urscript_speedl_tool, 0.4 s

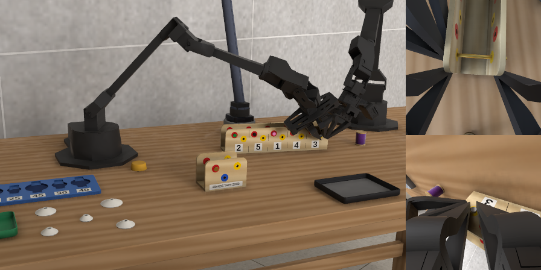R 334 358 1341, 42 77 49, -83 54 -14, 9. L 356 364 1384, -48 87 -11, -20 1 98, 60. Camera 404, 0 26 97, 100 -1 0

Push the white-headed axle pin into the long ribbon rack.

speedl(in_tool([0.000, -0.001, 0.000, 0.01, 0.00, 0.01]), a=5) # right
rq_move(148) # right
speedl(in_tool([0.000, 0.000, 0.000, 0.00, 0.00, 0.00]), a=5) # left
rq_move(63) # left
